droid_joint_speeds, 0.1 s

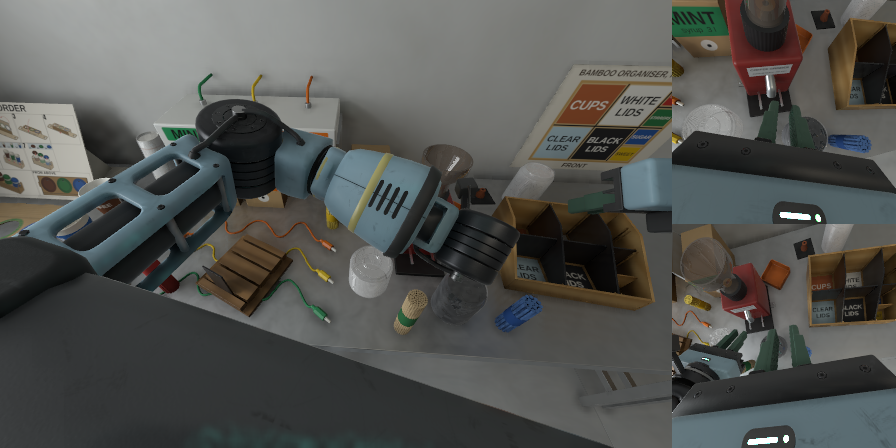R joints 83 54 -44 126 -111 97 45, 470 -246 344, 56 14 -82, 25 -97 0, 17. L joints 105 -1 -101 99 -133 83 99, 476 -101 197, 66 -9 -75, -13 -99 0, 17. Torso joints 491. Base. Head 17 49. Camera 123 22 592, 63 19 -75, 29 -96 0

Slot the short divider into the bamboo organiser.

[0.00, 0.01, 0.01, 0.04, 0.01, 0.01, 0.02, 0.85, 0.01, 0.00, 0.00, 0.03, 0.00, 0.02, 0.02, 0.85, 0.000, -0.019, 0.131, -0.05, 0.00, 0.00]
